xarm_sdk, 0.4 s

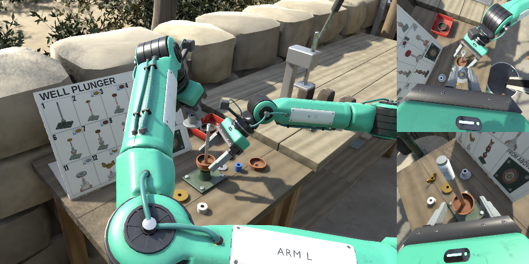R 694 209 81, 19 68 -70, 96 -28 -1, 81. L 675 283 260, 18 -54 -82, -94 -33 0, 23. Camera 87 671 654, 69 -48 -54, -54 -84 5
right.set_servo_cartesian([694.2, 209.4, 80.6, -179.6, -45.3, 73.5])
right.set_gripper_position(629)
left.set_servo_cartesian([674.8, 282.8, 260.5, 179.7, -34.8, -70.7])
left.set_gripper_position(176)

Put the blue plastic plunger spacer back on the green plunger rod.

right.set_servo_cartesian([682.3, 152.0, 102.2, -179.7, -42.6, 73.6])
left.set_servo_cartesian([695.3, 220.1, 249.6, 179.8, -34.8, -70.7])
left.set_gripper_position(87)
